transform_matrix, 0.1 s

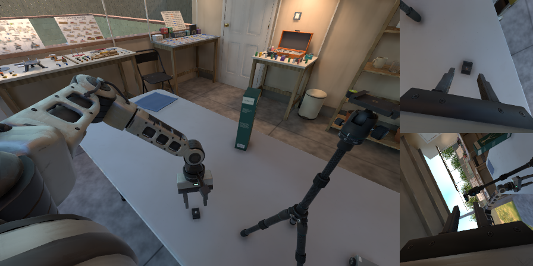R 380 -163 497, 41 91 0, -22 10 -97, 32. L 359 269 60, -14 -15 -98, -73 68 0, 53. Base. Camera 108 54 623, 62 49 -61, 62 -79 0
right matrix: 0.885 -0.222 0.409 0.380 -0.398 0.095 0.913 -0.163 -0.241 -0.970 -0.004 0.497; gripper: 0.032
left matrix: -0.666 -0.733 -0.138 0.359 -0.718 0.680 -0.148 0.269 0.202 0.000 -0.979 0.060; gripper: 0.053
base: 0.000 0.000 0.000

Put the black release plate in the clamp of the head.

right matrix: 0.885 -0.222 0.408 0.379 -0.397 0.095 0.913 -0.163 -0.241 -0.970 -0.004 0.497
left matrix: -0.667 -0.733 -0.137 0.356 -0.718 0.681 -0.148 0.268 0.201 0.000 -0.980 0.047
